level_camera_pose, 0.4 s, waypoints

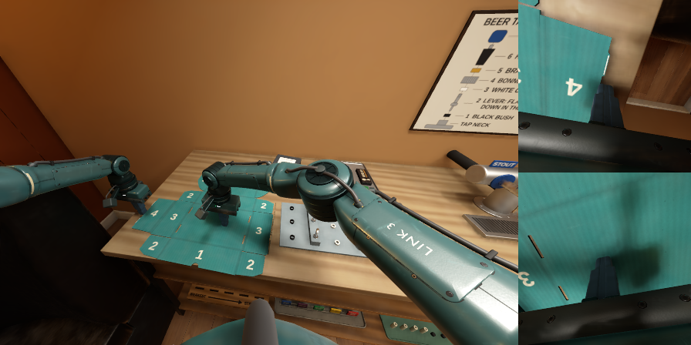R -120 499 387, -1 100 1, -98 -1 22, 0. L -437 496 437, 0 100 2, -98 -1 17, 0. Base. Camera 513, 0 59 81, 100 0 0
R470625347499600501402499522000 L391624359500600502402499517000 B500500500

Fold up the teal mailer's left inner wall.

R469628347499600501402498522000 L395616359501600502402501518000
